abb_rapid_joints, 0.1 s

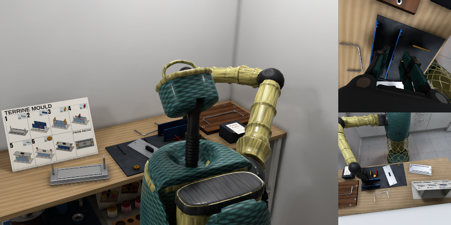R joints 126 45 47 86 116 77 113, 829 -370 147, 0 0 -100, -100 -9 0, 35. Torso joints 591. Base. Camera -885 509 1073, 82 -38 -43, -41 -91 1
MoveAbsJ [126.1,44.6,47.0,86.0,116.4,77.3,113.4], vmax, fine, tool0;
g_MoveTo 35.3;
Set_torso [591.1];
Set_base [0.0,0.0,0.0];

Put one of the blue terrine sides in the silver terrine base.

MoveAbsJ [124.5,44.7,46.4,86.1,115.6,75.3,113.9], vmax, fine, tool0;
Set_base [0.2,0.0,0.0];
